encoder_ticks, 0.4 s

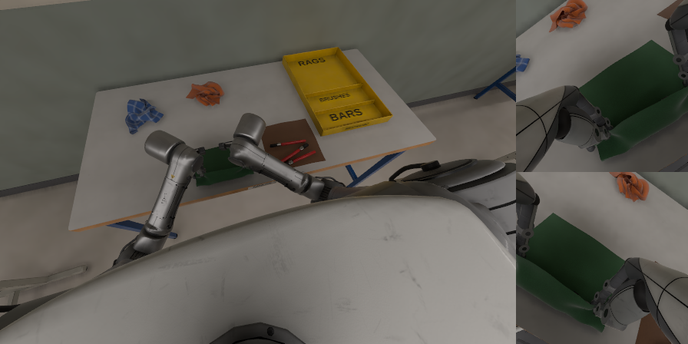R joints 15 13 -42 122 12 -111 58, 446 -69 844, -39 10 -92, 92 -6 -39, 0, tips 18 47 132, 26 53 135, 3 50 133, -12 46 128. L joints 14 13 -34 121 14 -110 43, 459 106 842, -40 -4 -92, -92 7 39, 0, tips 19 -53 133, 29 -57 137, 7 -56 134, -11 -46 129. Torso joints 785. Base. Camera 113 -19 1462, 41 -14 -90, -31 -95 0
2223,2197,1574,3431,2187,783,2705,0,18,47,132,26,53,135,3,50,133,-12,46,128,2202,2199,1656,3425,2208,799,2538,0,19,-53,133,29,-57,137,7,-56,134,-11,-46,129,785,0,0,2048

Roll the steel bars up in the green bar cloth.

2257,2212,1586,3396,2271,773,2729,0,22,80,112,18,28,122,5,42,129,-12,46,128,2240,2214,1657,3386,2280,780,2570,0,24,-91,109,18,-29,123,6,-47,129,-11,-47,129,785,0,0,2048
